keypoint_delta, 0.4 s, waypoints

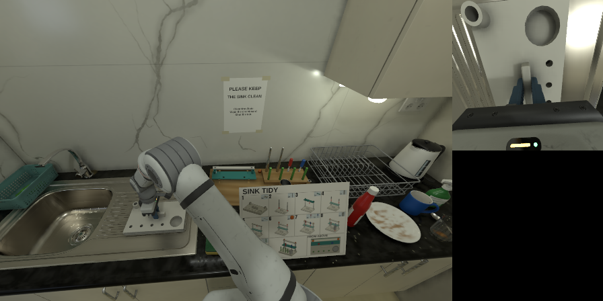R -322 719 457, 0 100 0, 7 0 -100, 14. Base. Camera 1634, 0 61 80, 100 0 0

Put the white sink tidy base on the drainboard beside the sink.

R500500499499500513501500489 B500500500
